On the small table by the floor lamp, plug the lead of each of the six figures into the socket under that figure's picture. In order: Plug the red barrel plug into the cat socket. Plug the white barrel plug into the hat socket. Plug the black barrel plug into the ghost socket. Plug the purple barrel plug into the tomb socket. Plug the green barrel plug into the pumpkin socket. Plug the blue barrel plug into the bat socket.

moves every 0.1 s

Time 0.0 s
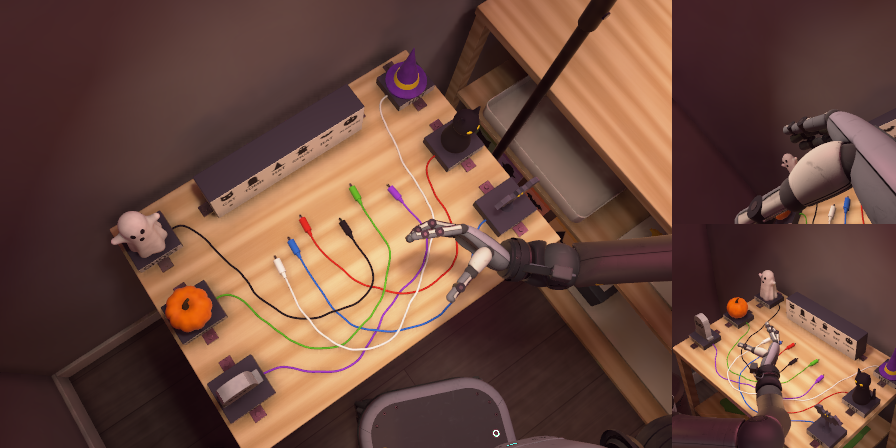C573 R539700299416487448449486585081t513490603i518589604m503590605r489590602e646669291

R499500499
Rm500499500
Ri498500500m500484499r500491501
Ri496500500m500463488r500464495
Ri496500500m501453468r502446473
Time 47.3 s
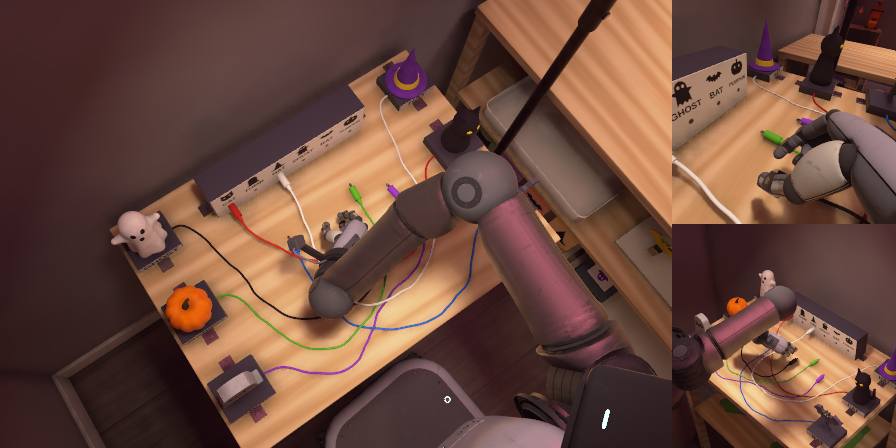C573 R506751329463575554582500557010t513524605i513555605m505536562r492534555e548668316

R532508472500507499500
R519504483
R509502492
R503500497500501500500
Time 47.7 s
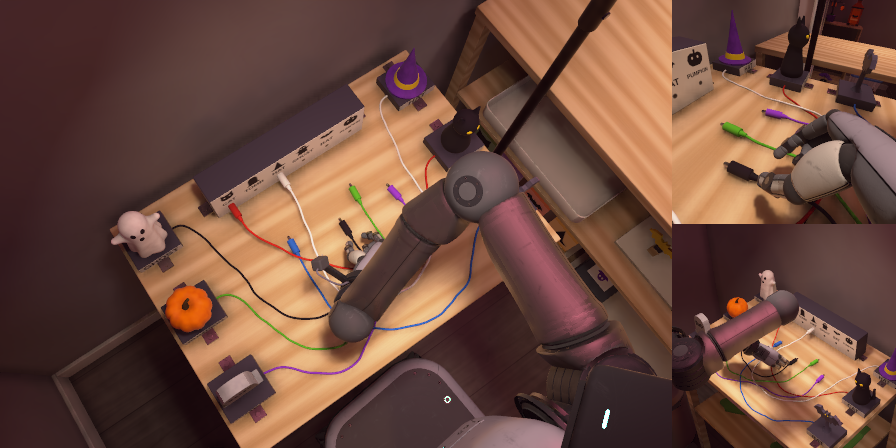C573 R515753322466576556585499552010t513524605i513555605m505536562r492534555e549670317

hold
hold
R495511508
R490522516
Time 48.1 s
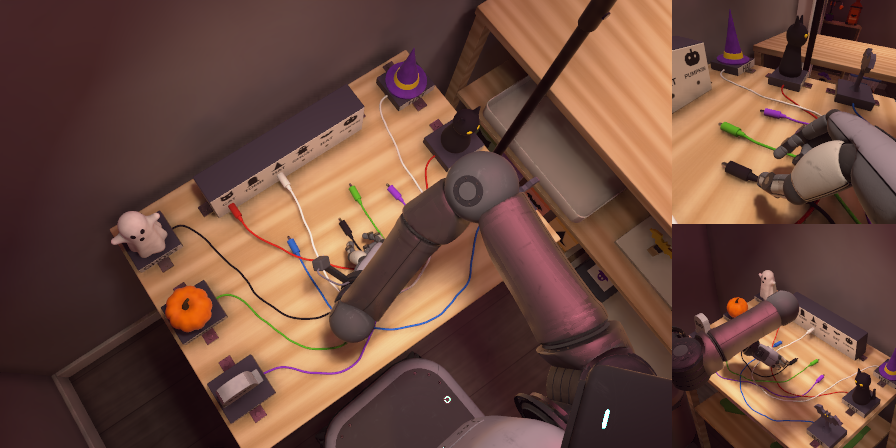C573 R515754322466576556586500552010t513524605i513555605m505536562r492534555e549671317

R489527519
R490523516
R494514509
hold
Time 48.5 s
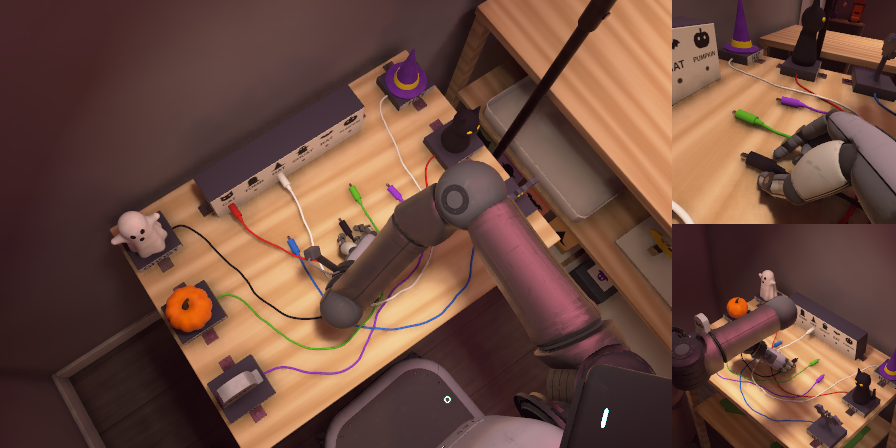C573 R511762328467576556586500551010t513524605i513555605m505536562r492534555e547676316

hold
Rt499504500i500496500
Rt499505500i500495500
hold
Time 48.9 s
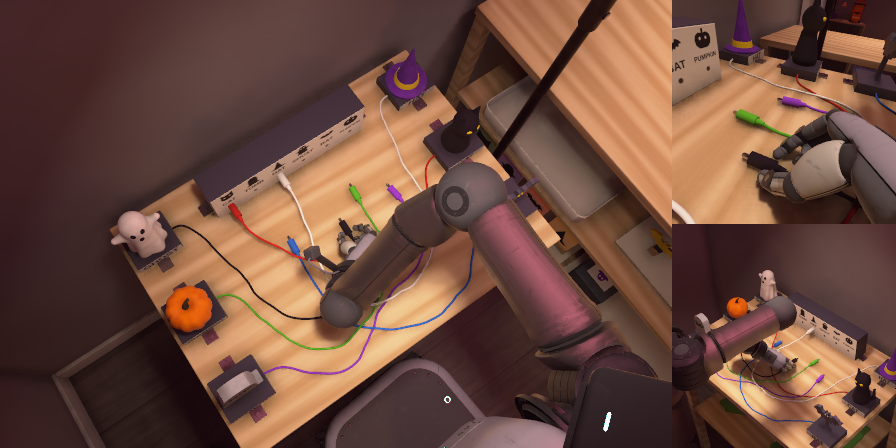C573 R511762328466575556586499552007t514526605i513554606m505536562r492534555e547676316

Rt498506500i500493500
Rt498505500i500493500
Rt499502499i500495499
Rt499507497i501491496m500500499
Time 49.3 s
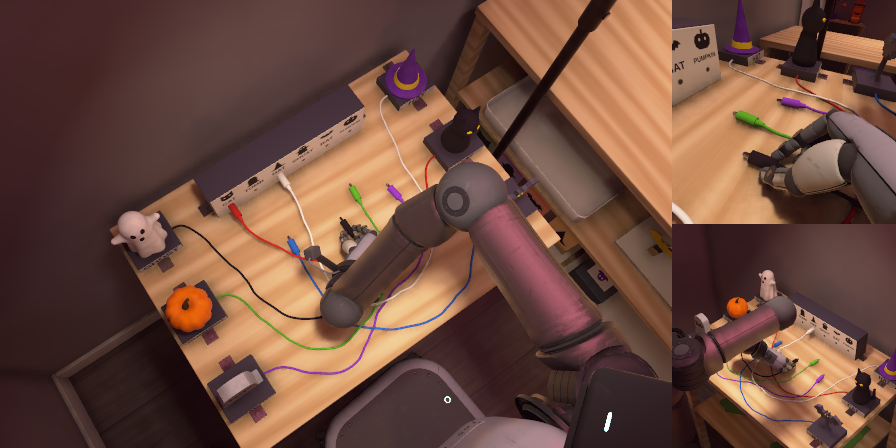C573 R511762328467575557586499551003t514529605i513552607m505536562r492534555e547676316

Rt500514495i502485494m500500497r500500498
Rt501519493i503481492
Rt501518493m500500497r500500497
Rm500500497
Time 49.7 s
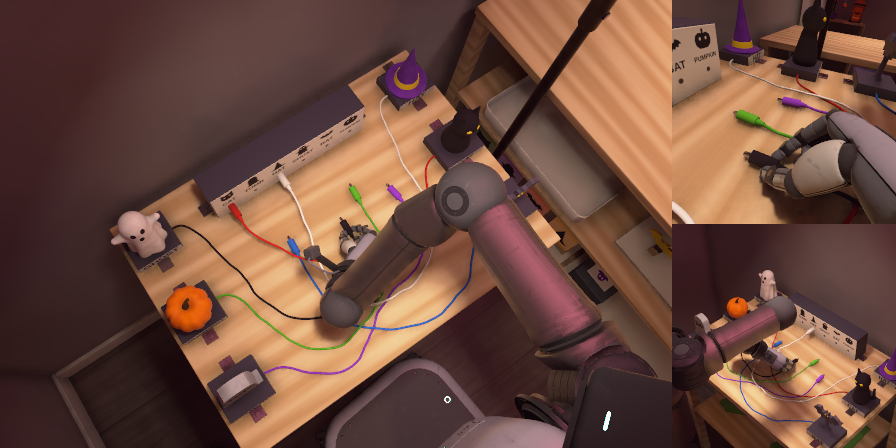C573 R511762329466575557586499552001t514530605i513550606m505537559r492534553e547676316

Rr500500498
hold
Rm500500497r500500498
R499500500
R498489502
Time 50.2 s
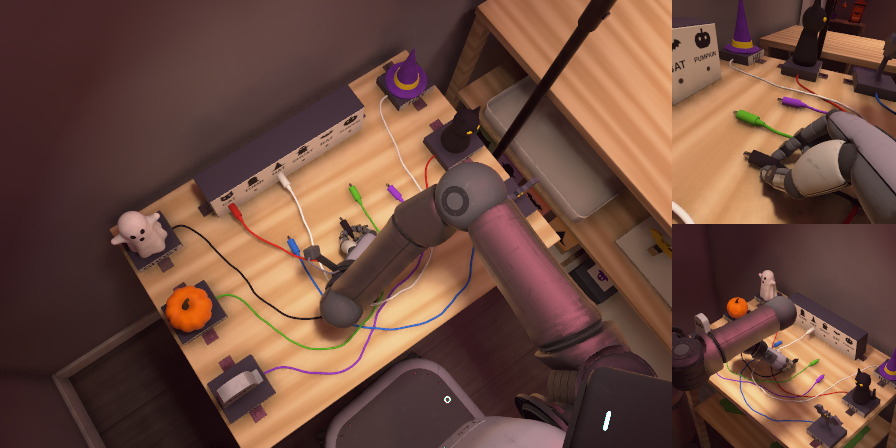C573 R511762329467576556586499552001t514530604i513550606m505537555r492534550e547676316

R495478508499499501500m500500498r500501498
R487472523500498501500t501515495i503485495
R478477537499497500500t500509497i502490497m500501498r500501498
R471490548499497500500t500508497i501491497
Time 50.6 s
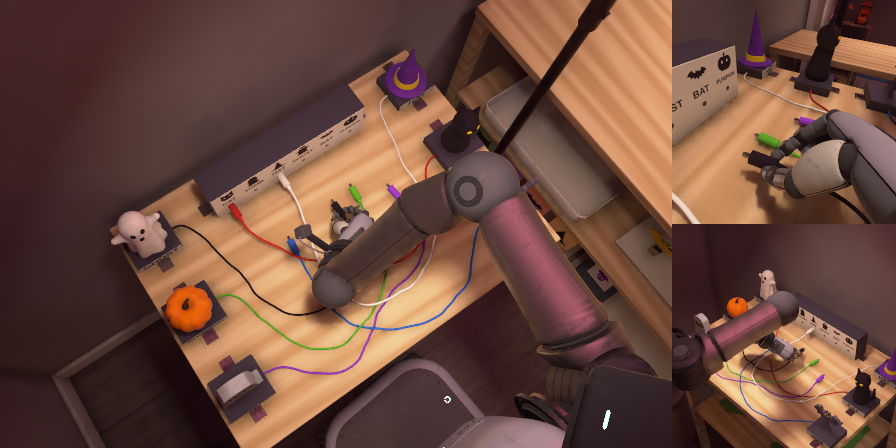C573 R506754337465576555584500554002t513529604i514551606m505537553r492535548e549670317

R468500552499497500500t500508498r500501499
R472506544t500510497i501489497
R478505533t501512496i502488496
R487503518t501514495i502487495
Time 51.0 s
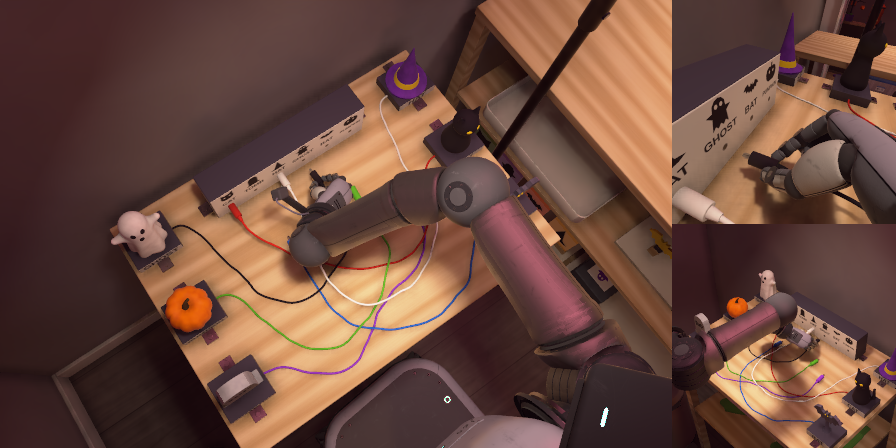C573 R497756352464576553583501555002t513529605i513550606m505538553r492536547e547673316

Rt502516494i503485494
Rt501510497i502490497r500501499
Rt501508498i501492498r500501500
hold
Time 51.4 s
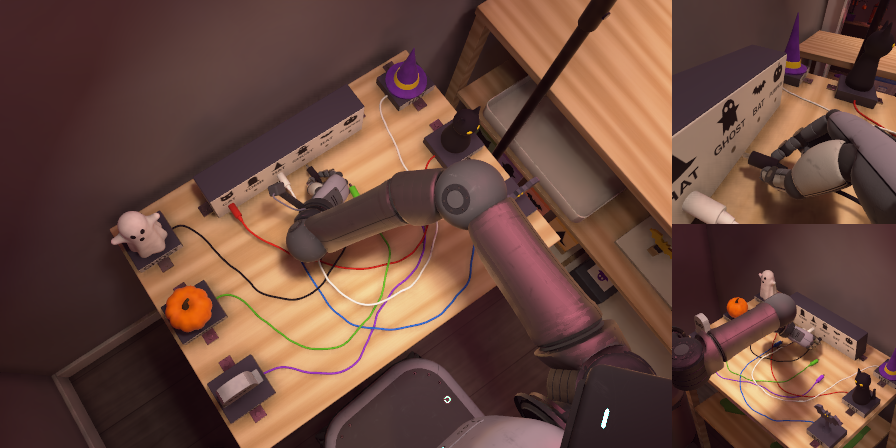C573 R496756353464576553583501555003t513529605i513551606m505538553r492537547e546674316

Ri501491497
R498499502r500499500
R495499506501501500500
R494499507
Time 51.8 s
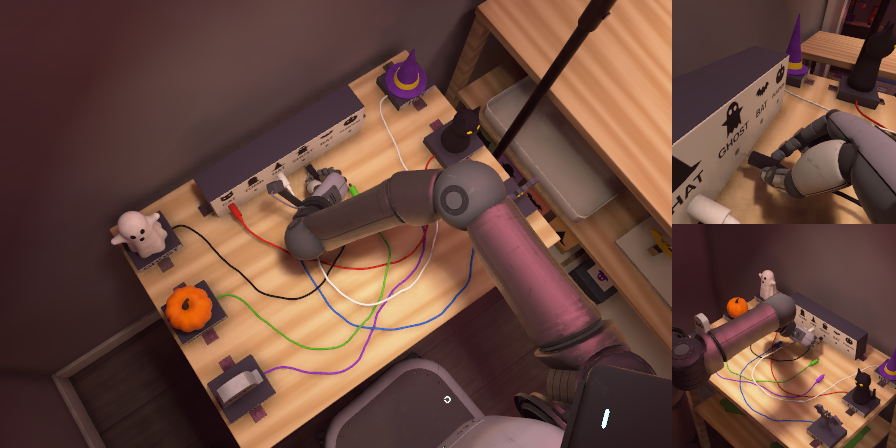C573 R495756355464576554584501555003t513529605i513550606m505538553r492536547e546674316

R495499506
R495499504
R496499504
hold
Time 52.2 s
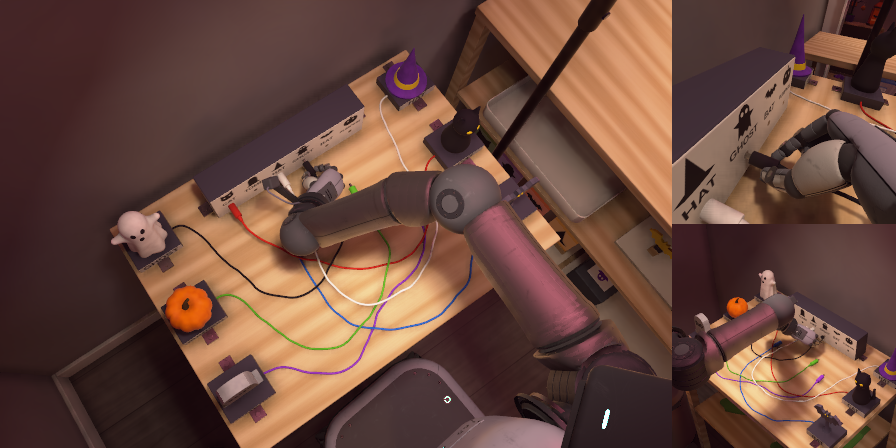C573 R493756356464576554584500555003t513529605i513551606m505538553r492536547e545676315

Rt502510497i501491497
Rt503512496i502489496
Rt503513495i502487495
Rt503515495i503486495r500501500
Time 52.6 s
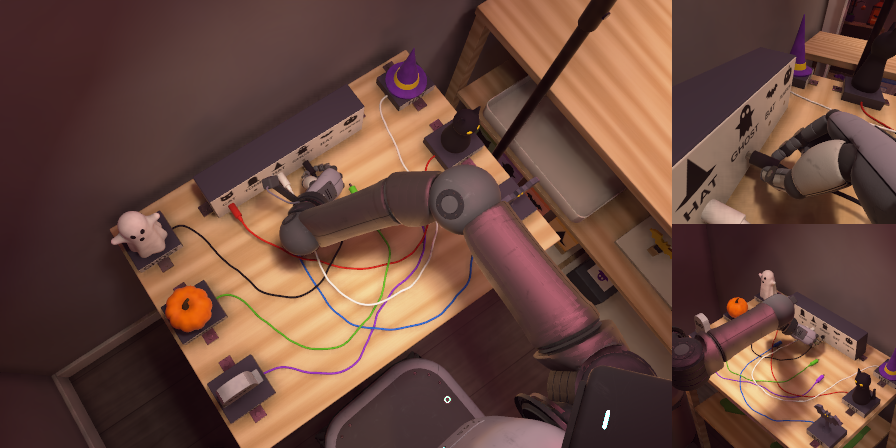C573 R493756357464576554584500555002t513529604i513550605m505538553r492536547e545676315

Rt503517494i503483494
R499499501t503517493i503483493
R498498502
R497498502i503482493
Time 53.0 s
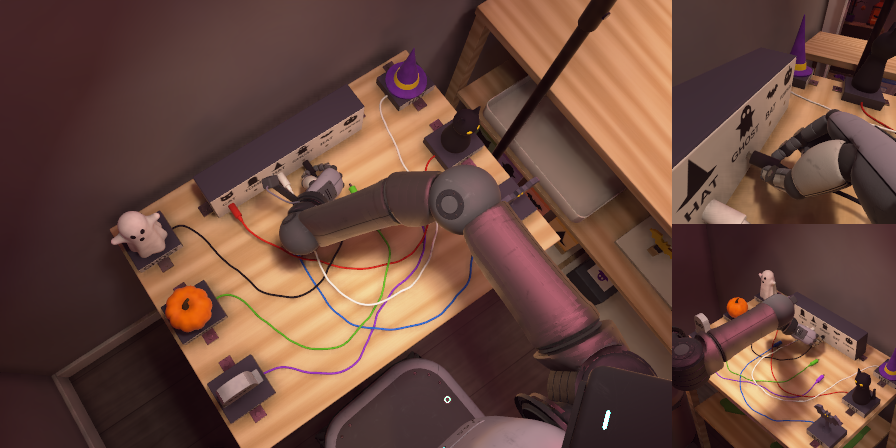C573 R493756357464576554584500555002t513530604i513550605m505538553r492537547e545676315

R497498503
R497499503
R496500503
R496500503
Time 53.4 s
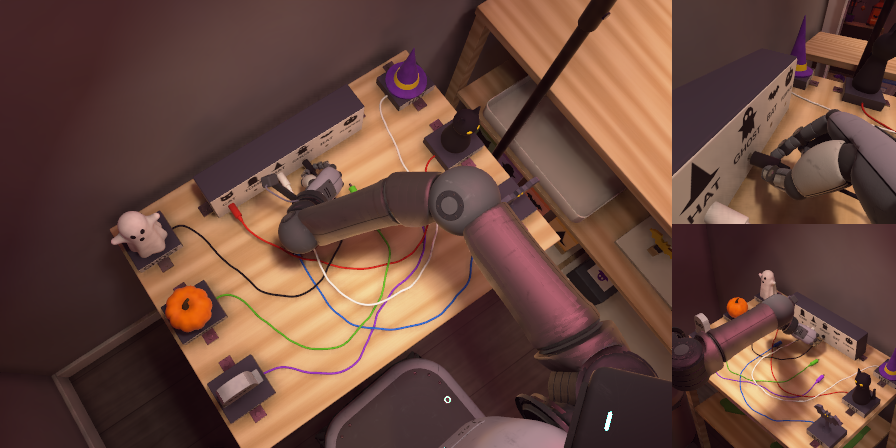C573 R493756357464576554584500554001t513531604i515551606m505538553r492537547e544676315

hold
hold
hold
R496499503500496501500t505523490i503475488
R495500504500493501500t506524489i504473487
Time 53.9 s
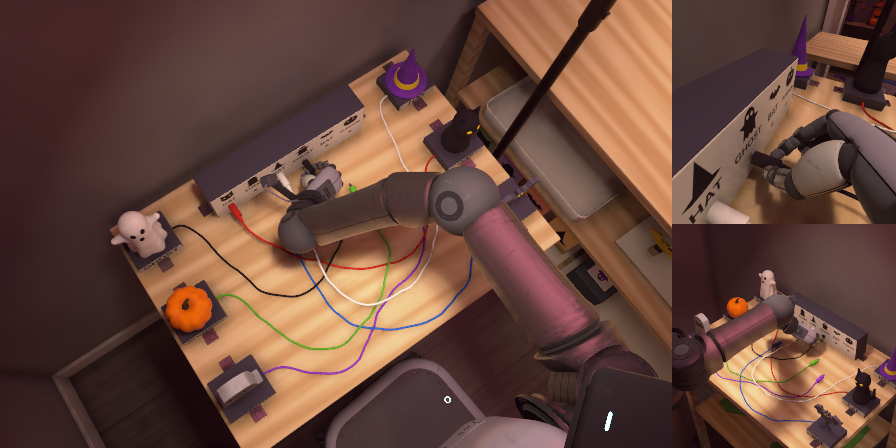C573 R493756357464576554583501555001t513531604i514551606m505538553r492537547e544676315

R494500505500491500500
R493500505501491500500t506525489
R493499506501492500500
R492499506501493500500
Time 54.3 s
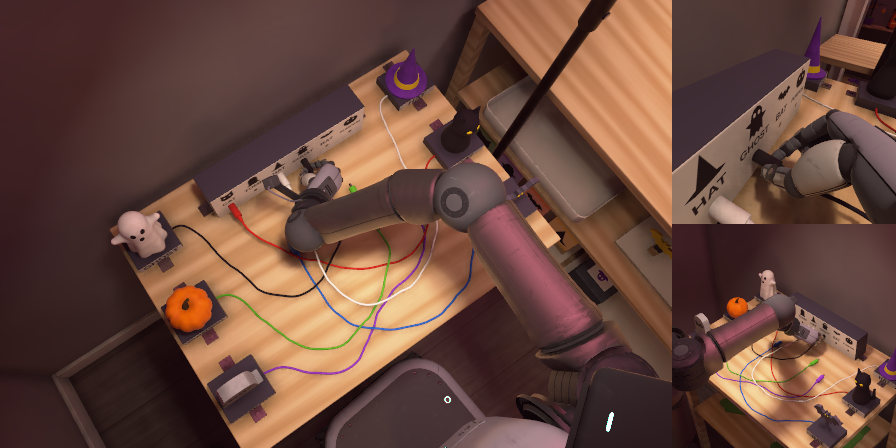C573 R492756358459576550578500563000t514531604i513551606m505538553r492537547e546675316

hold
Rt505524489
R493500505500499501500t503524488
hold
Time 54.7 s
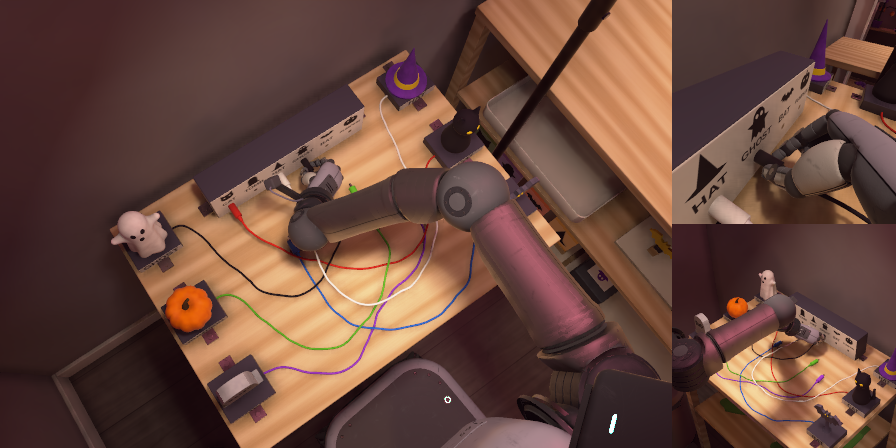C573 R492756358458576549576500565000t513532604i513552606m505538553r492537547e546674316

R493500504
R494500503t504522490i506473487
R498500500t504520491i505475489
R502500496t503514494i504481493
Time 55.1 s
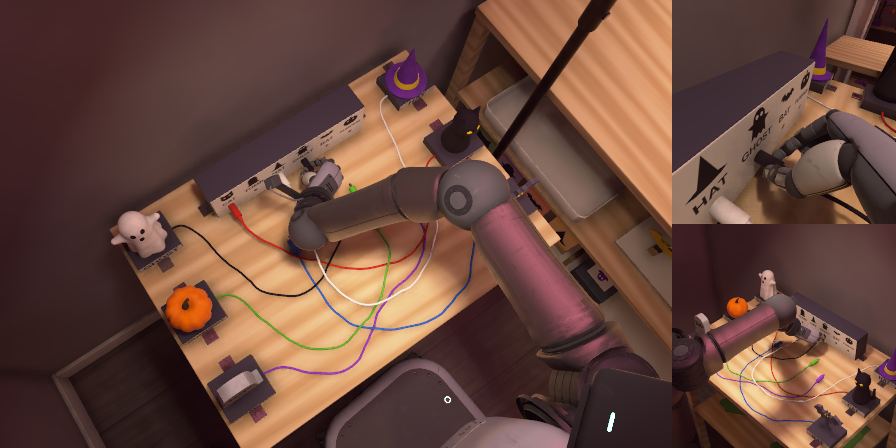C573 R492756358457576549576501565000t512532604i513552606m505538553r492537547e547674316

R502500495t501505498i501493498
R502499496t499500500i499501500
R501497496t498498500i498502500
R502496496t498497500i499503500
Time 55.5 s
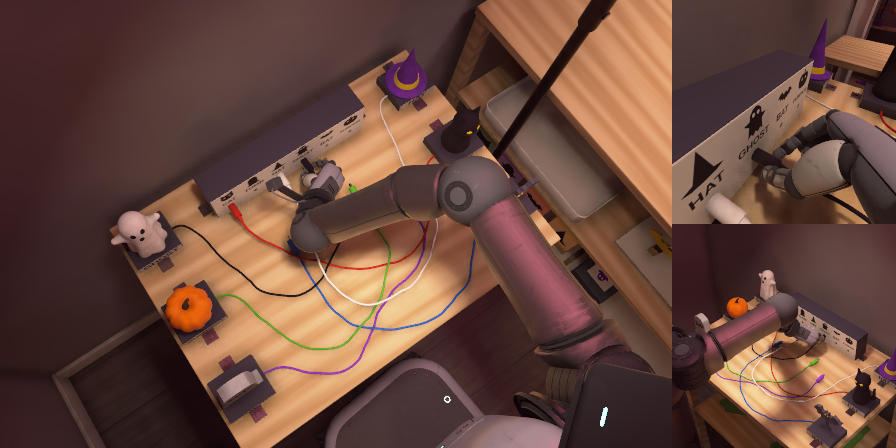C573 R492756357457576549575501566004t513530604i513555606m505538553r492537547e547673317

R503494495t499496500i500503500
R504491494t500495500i500502499m500498503r500498503
R507486490i500500499m500498504r500498505
R510481488i500499499m500499507r500498506
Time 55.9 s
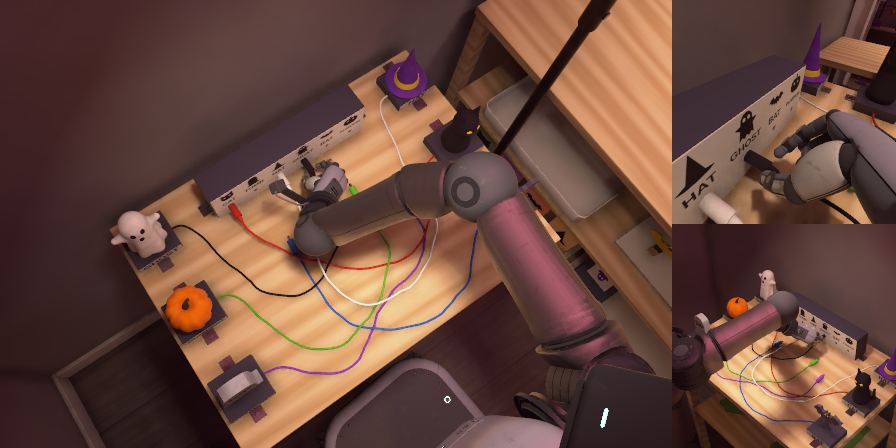C573 R494752355457576549575501566008t512525604i513557606m505536556r492535551e549671317

R508484490t500498501r500499505
Ri500499500m500500503
Rm500500502r500500502
Rm500500502
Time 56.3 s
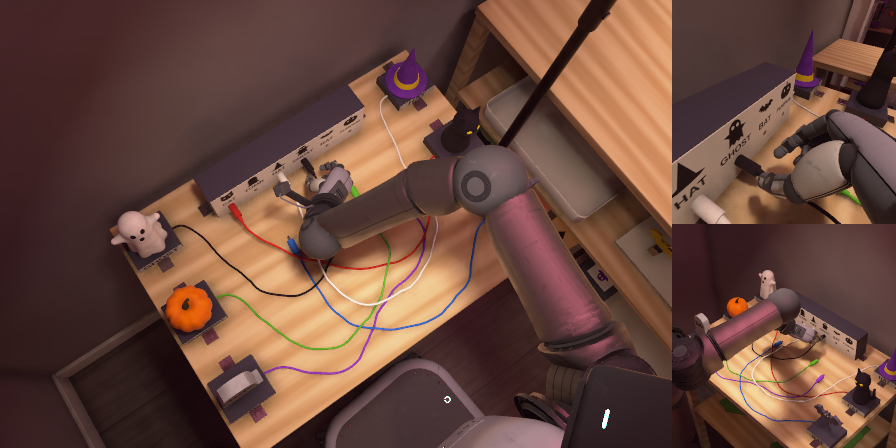C573 R496750353457576549575501566010t512524605i513556605m505536560r492534555e551667318

R500499499r500500501
R503499498
R515499495m500501501e512498505
R530499491
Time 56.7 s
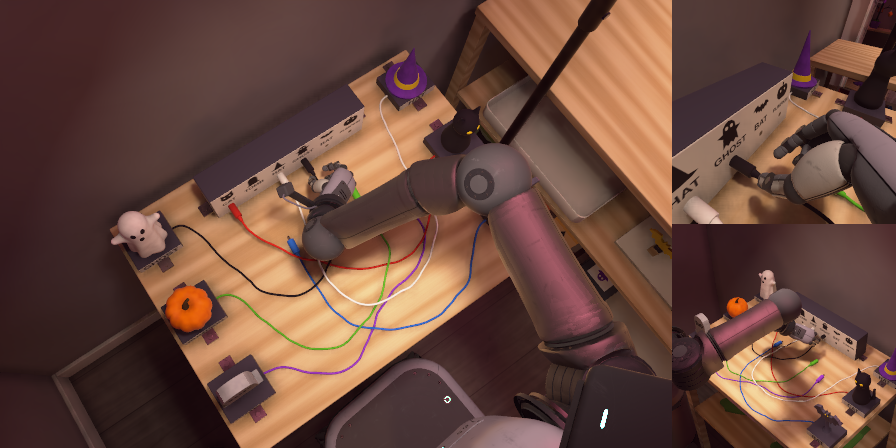C573 R498749353457576549575501566010t512524605i513556605m505536562r492534555e552667318

R545500486501501500500
R554501483
R558502482
R559504481500501500500
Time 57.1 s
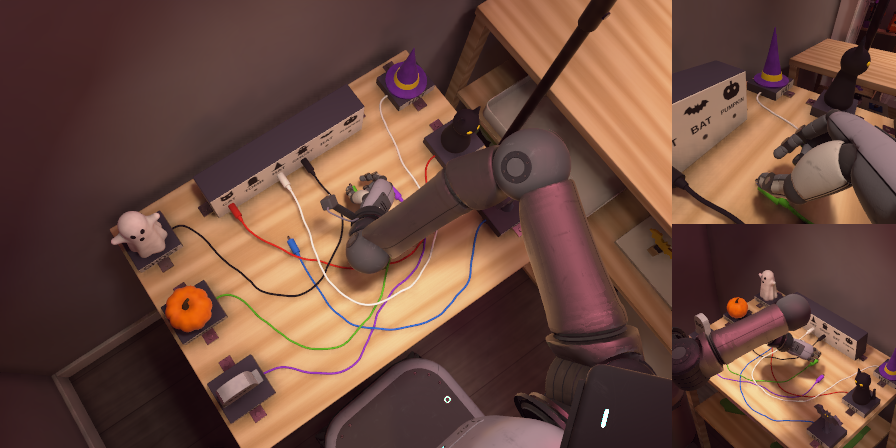C573 R517750347457575550576500565010t512524605i513556605m505537562r492534555e563663322

R559506481500502500500
R557507482
R548507484
R537505488501501499500
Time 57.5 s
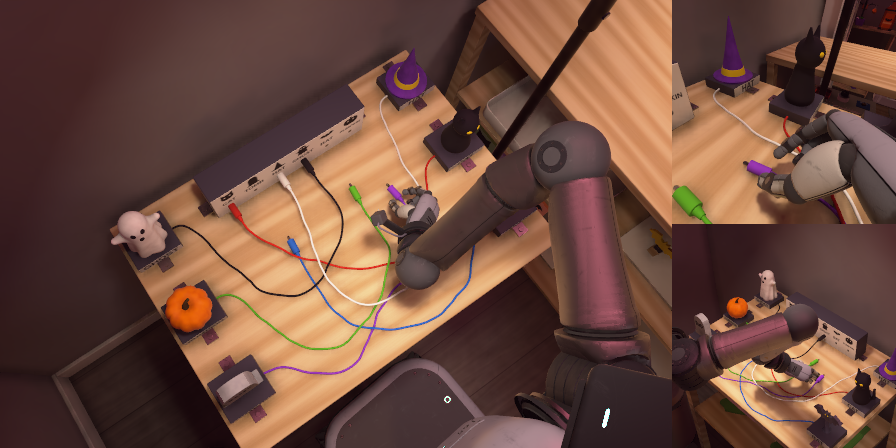C573 R536752342457575550577501564010t512524605i513556605m505537562r492534555e574662324

R522503492
hold
hold
hold
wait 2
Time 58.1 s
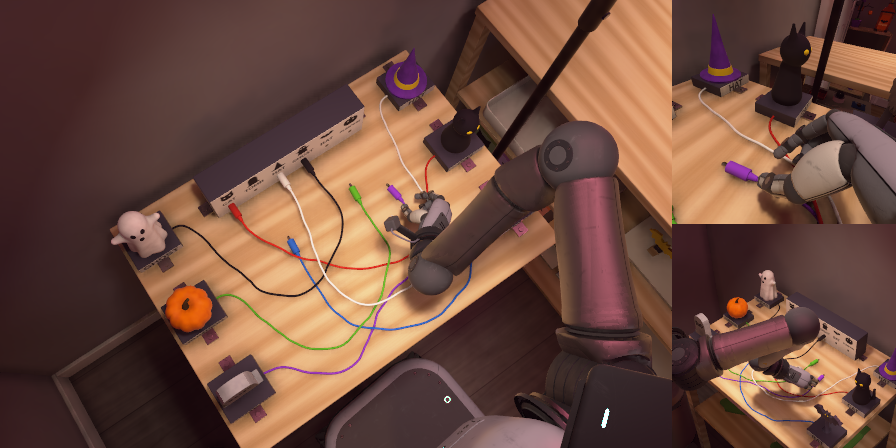C573 R540753341458575551577499564010t512524605i513556605m505537562r492534555e577663324

R499500500
hold
hold
R500499500
hold
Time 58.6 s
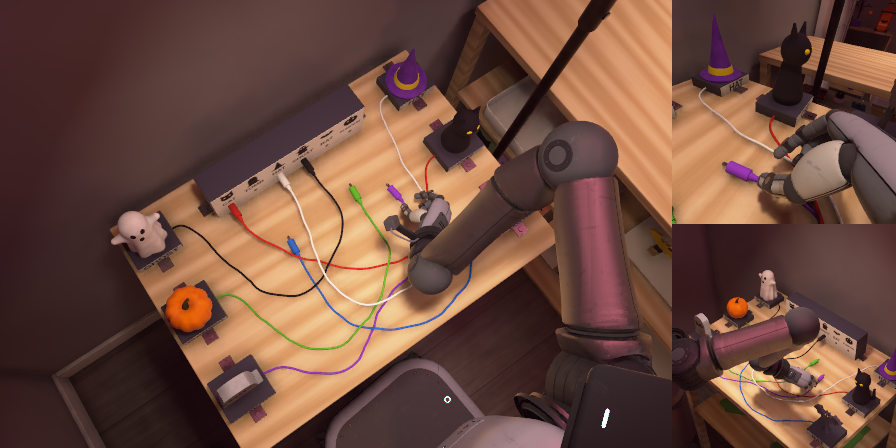C573 R540753341458575551577499564010t512524605i513556605m505537562r492534555e577663324

hold
hold
R493510506
R488520513499500500500
R486526516
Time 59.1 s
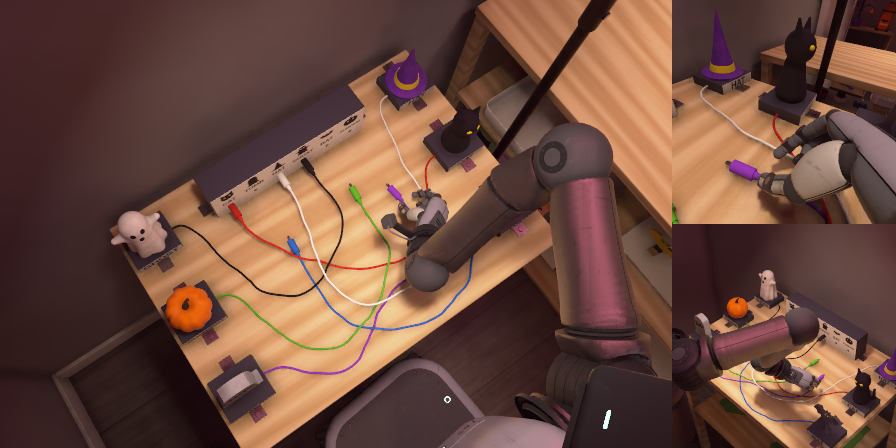C573 R538756343459575551577499563010t512524605i513556605m505537562r492534555e575665324

R488523513
R492514507
hold
hold
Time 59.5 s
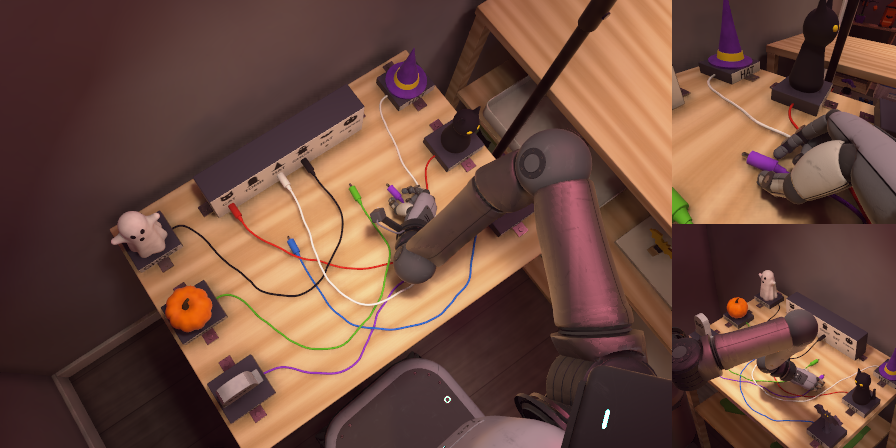C573 R535762346458576551577500564009t513525605i513556605m505537562r492534555e572669324

Rt499504500i500496500
Rt499505500i500495500
R500501500500500500500t499506500i500494500
Rt499506500i501494500
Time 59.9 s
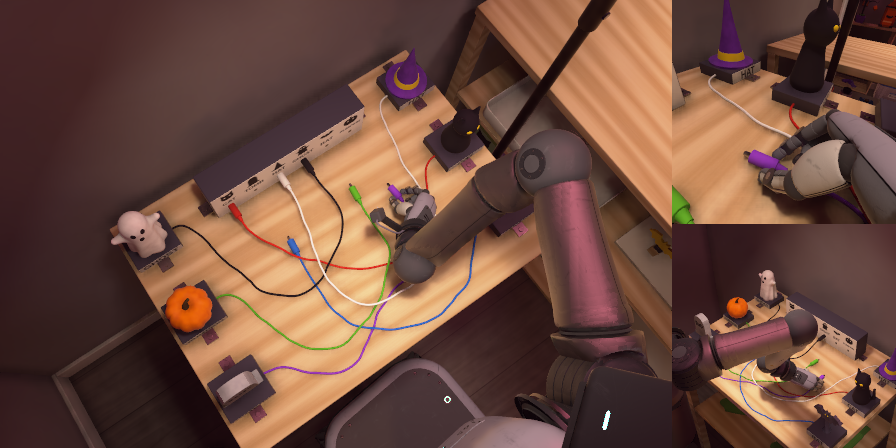C573 R535762347458576551577500564005t514528605i513552606m505537562r492534555e572669324

Rt499501500
Rt499508497i501493497
Rt500514495i502487495m500500497r500500497
Rt500520492i502483492
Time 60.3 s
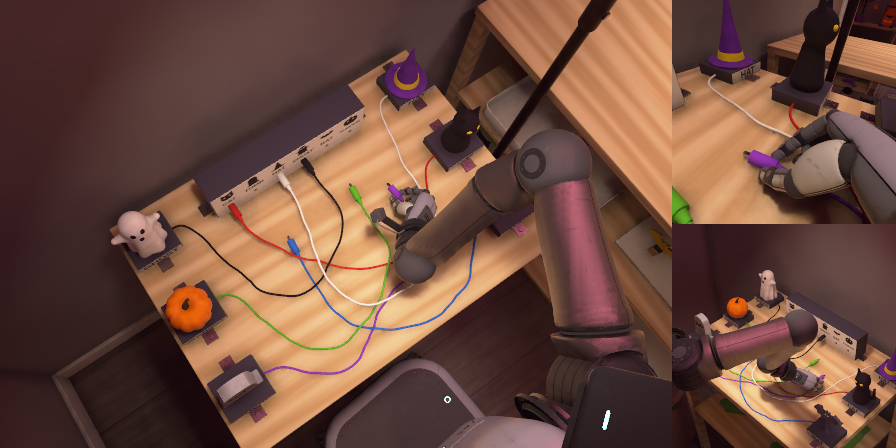C573 R535762347458575551577500564002t514529605i514550605m505537562r492534555e572669324

Rt500519493
R500501499m500500497r500500498
Ri503484494r500500498
Rm500500497r500500498
hold
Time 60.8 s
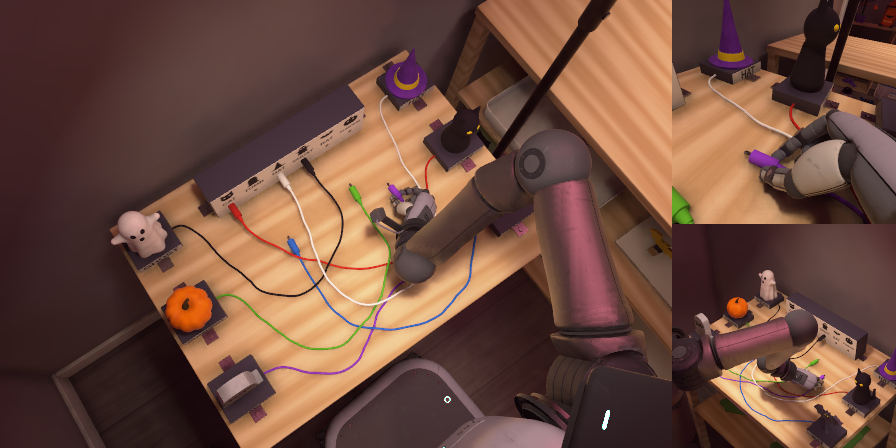C573 R535762347458575551577500564002t514529605i513550605m506537557r492534551e572669324

Rm500500497r500500498
R499499499
R495489498
R487477496m500501498r500501498
R470469491500501500500t501513496i502488496
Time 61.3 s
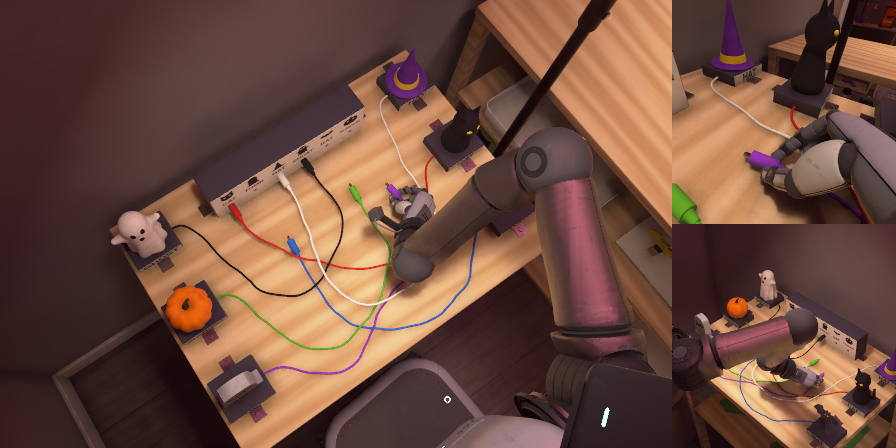C573 R533759346458576550577500564002t513530605i513550605m506537554r492534549e572667324

R455470485500502500500t501508497i501492497e476489494
R443477481500503500500r500501499e462498491
R438484479500503500500e457504489
R435491479500503499500i501492498r500501500
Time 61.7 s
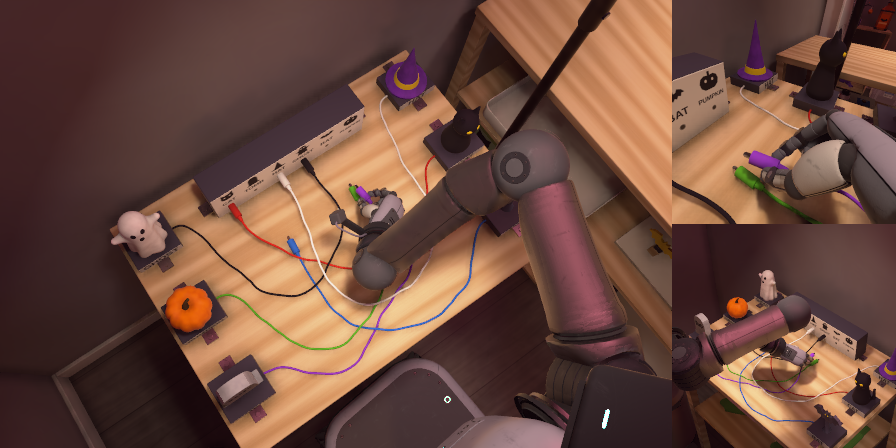C573 R516751341460576552579500561003t513529604i513551605m506538553r492536547e561665321

R435496479500503500500
R434501481500503500500
R434505484499503500500
R435510491499503500500
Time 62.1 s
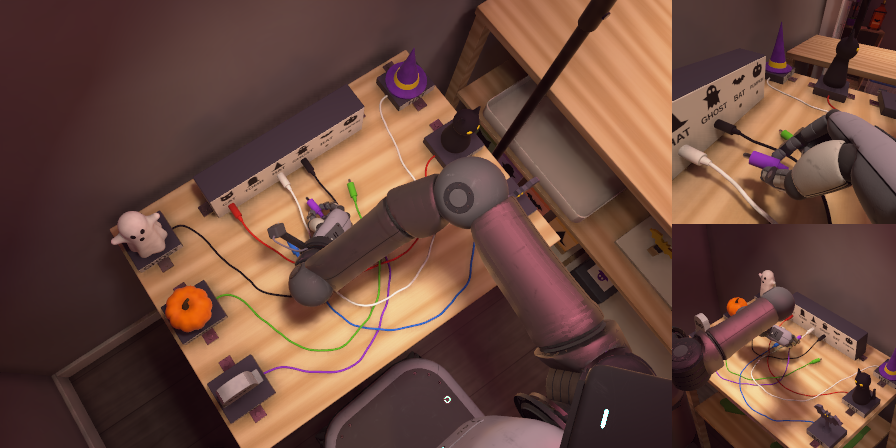C573 R493751335463576553582500558003t513530604i513551606m506538553r492536547e543670314

R438514498t502510497i502489496
R451514508500502500500t502512497i502487496
R467510514t502513496i502486495
R483505513t502515495i502485495
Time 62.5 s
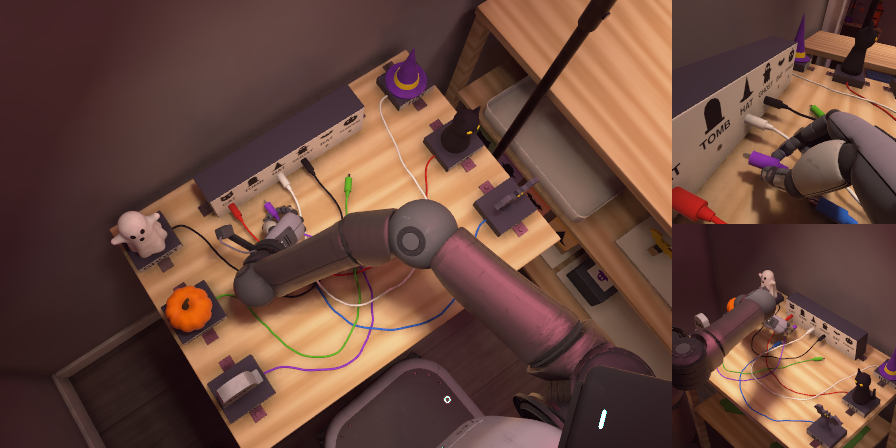C573 R475755336465577553583500555002t513530605i513551606m506538553r492536547e531681304

Rt503517494i503483494
R499500502501499501500t502512496i502488496r500500499
Rt502508497i501492497
hold
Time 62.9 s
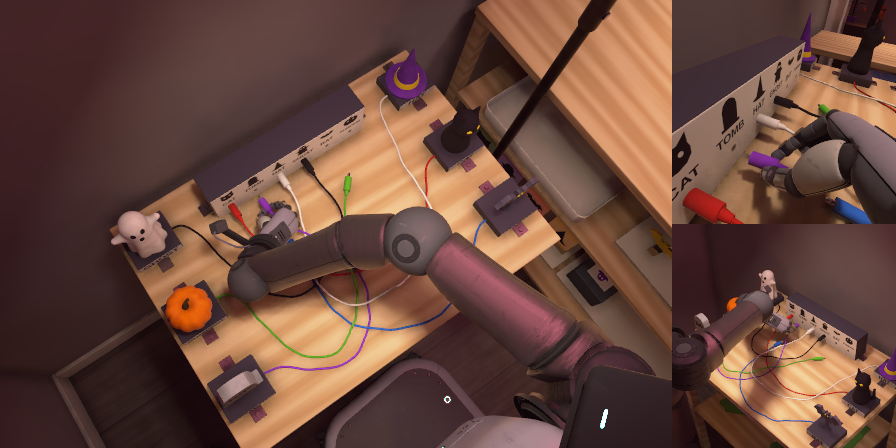C573 R473756338464576554583500556002t513530605i513551606m506538553r492536547e530682303

Rr500500501
R500499500t502508498
R498499504500501500500
R496499508500502500500
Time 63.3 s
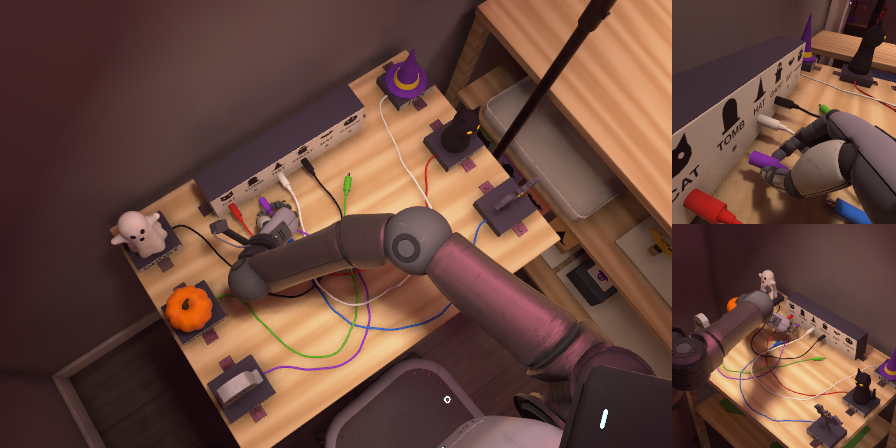C573 R473756338464576554583500556003t514529605i513551605m506538553r492536548e530682303

R495499509
R496499507
R497499504
R497499502
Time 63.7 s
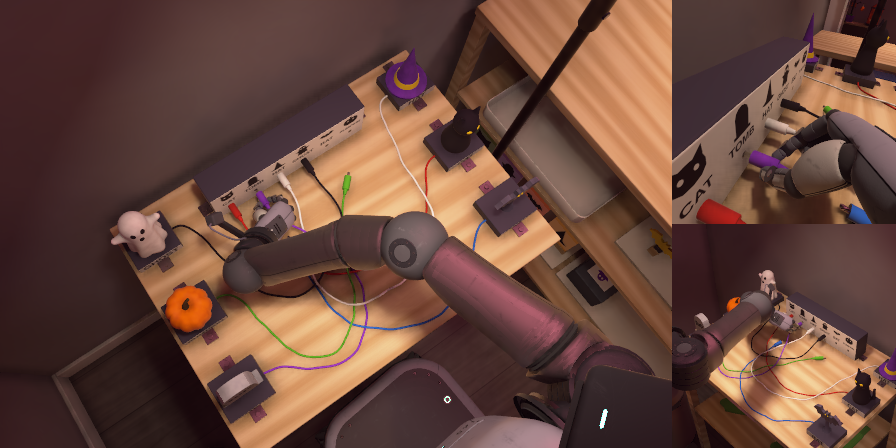C573 R472756341465576554584500555003t514529605i513551605m506538553r492536548e529684302

R497499502
R497499502t502510497i502490497
Rt502512496i502488496
Rt502514495i502487495r500500499
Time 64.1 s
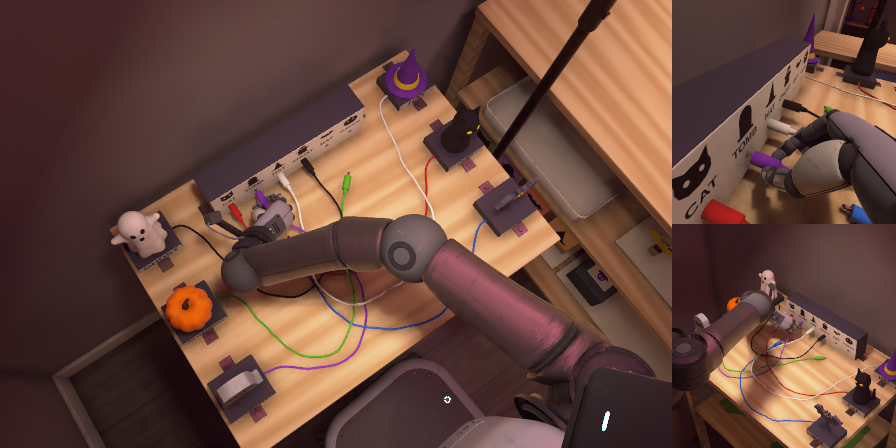C573 R471756341465576554584500555002t513529605i513551605m506538553r492536548e529684301

R498500501t503515495i502485495
Rt504517494i503483494
hold
Ri503482493
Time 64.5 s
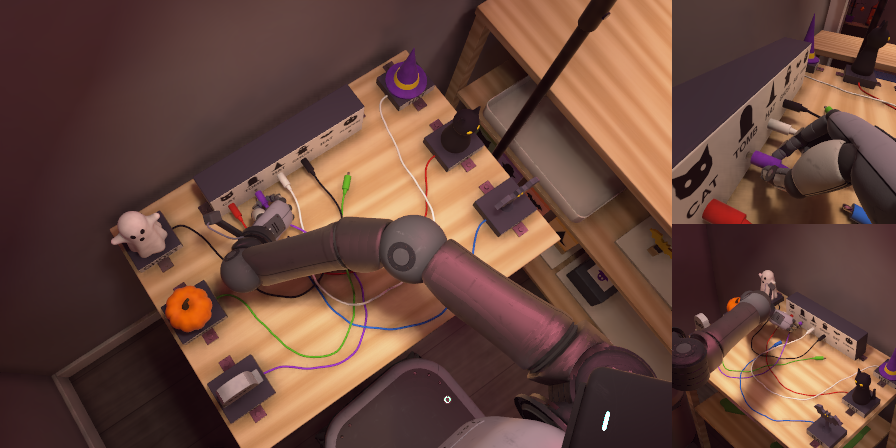C573 R471756341465576554584500555002t513530604i513551606m506538553r492536547e529684301

R499500502
R498500503
hold
R497501504
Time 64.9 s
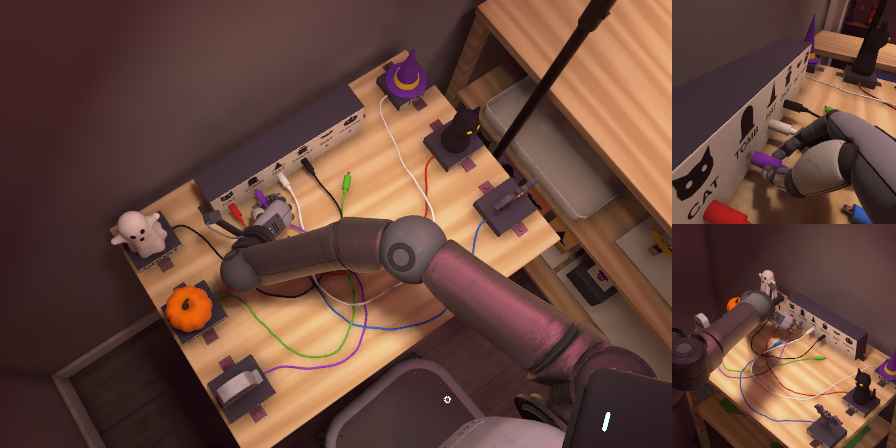C573 R471756341465576554584500555001t513530604i513551605m506538553r492536547e529685301

R497501504
R496501504
hold
hold
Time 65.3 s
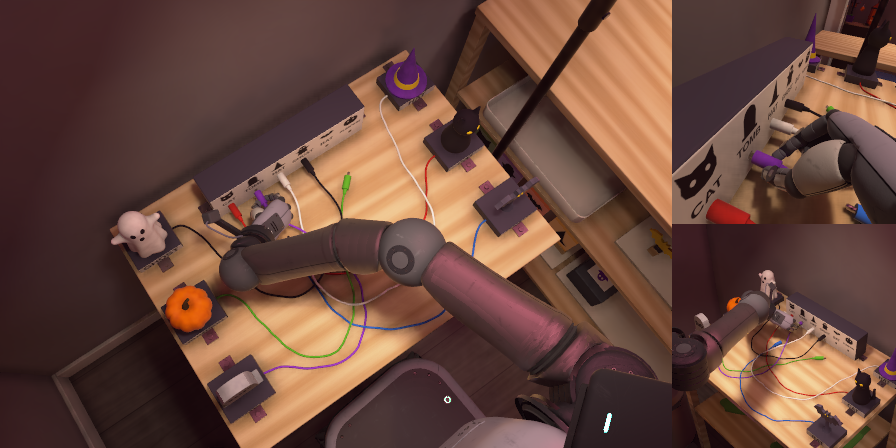C573 R470756342465576554584500555001t512531604i513551606m506538553r492536547e528685300

hold
R497499505500497500500t505519492i504479491
R496499506500494500500t506524489i505474488
R496499507501492501500t506525488i505474487
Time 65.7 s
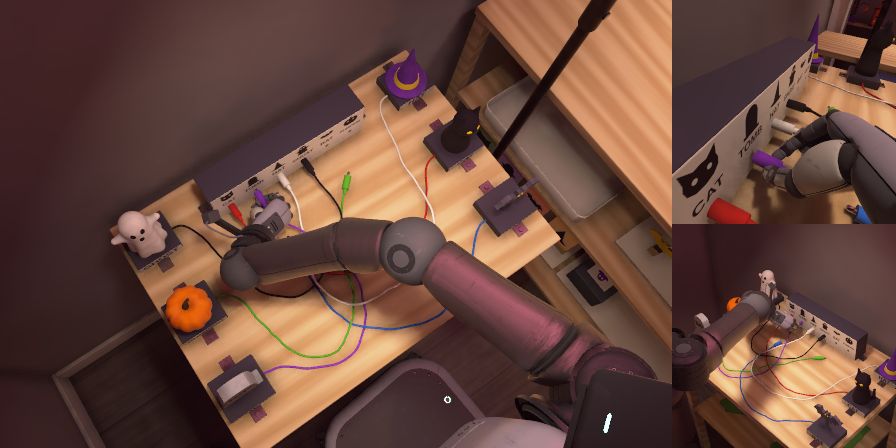C573 R470756342464577553583500556001t513531604i513551605m506538553r492536547e529685301

R495500508501491501500
R494500508501492501500
R493500509500493500500
Rt507524489
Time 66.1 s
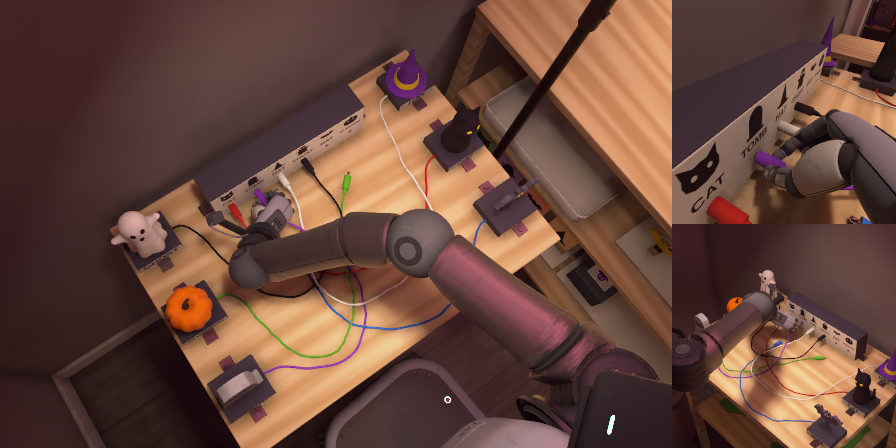C573 R470756343459576550577500564000t512532604i513552606m506538553r492536547e531683303

hold
R494500505t504524489
hold
hold
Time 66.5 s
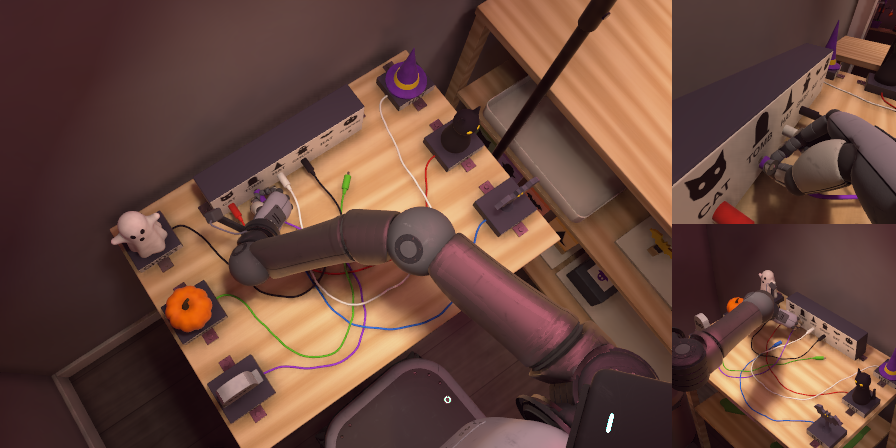C573 R469755344458576549576500565000t515536603i514548605m506538553r492536547e531682303

R497504501
R498504500t501520490i504477489
Rt500513494i503484493m500500502r500499502
Rt498499499i500497498m500499503r500499504
Rt497489501i498506500m500498507r500498508
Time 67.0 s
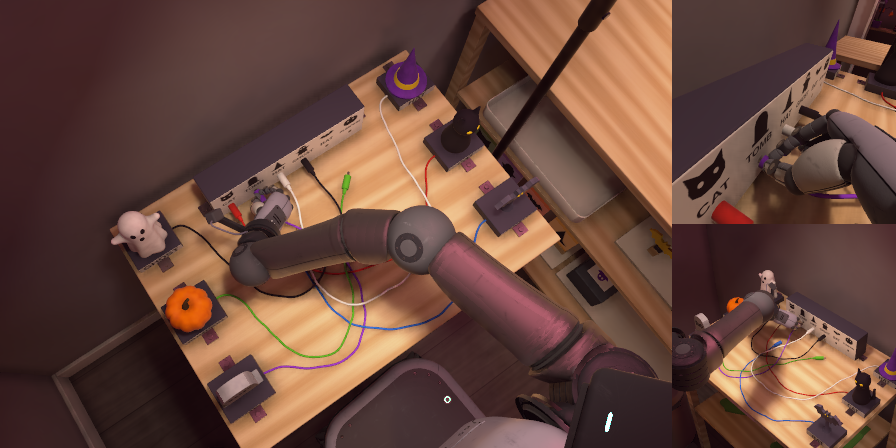C573 R469755344458576549576500565000t515536603i516548605m506538554r492535548e531682304

Rt497487502i496508501m500498507
Rt497486502i497508501m500499504
R500502498500499500500t499494501i498505501m500500502r500500502
R506501495500496500500t500499500i499502500m500501502
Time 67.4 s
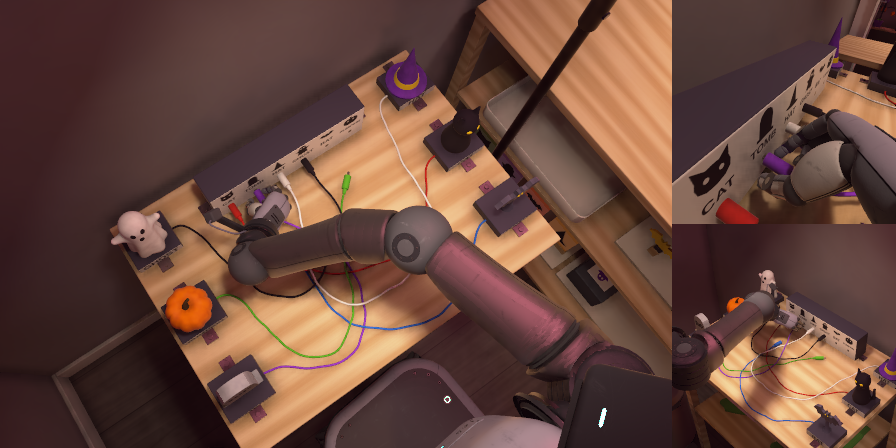C573 R468756344458576549575500566011t512522605i512557605m506536561r492534555e531683303

R511502492500493500500i500499500
R511502493500494500500
hold
hold
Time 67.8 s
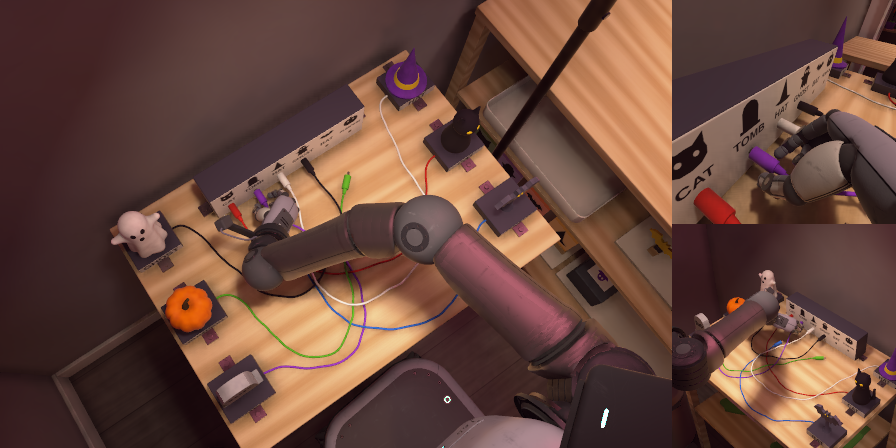C573 R471757342455576546571500570011t513523604i512556605m506537562r492534555e533680306

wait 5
R500499498
hold
hold
hold
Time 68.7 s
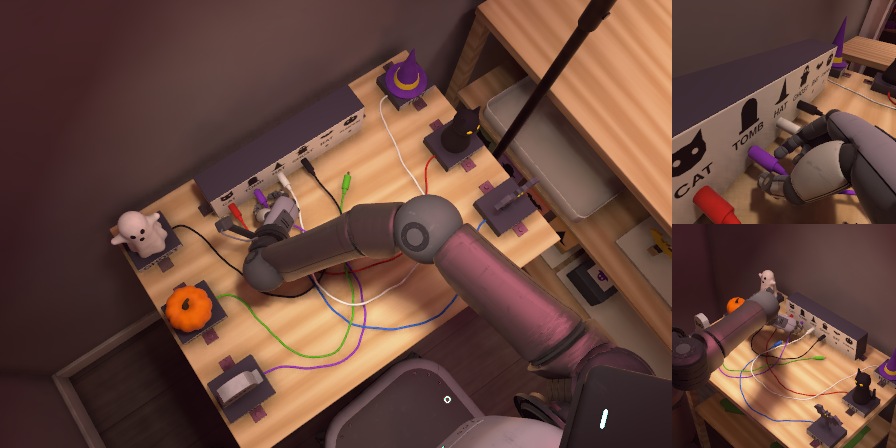C573 R471757342455576546571500570010t513523604i512556605m506537562r492534555e533680306

R500499501
R499499502t500504500i501495500
Ri501494500
Rt500504500i501494500
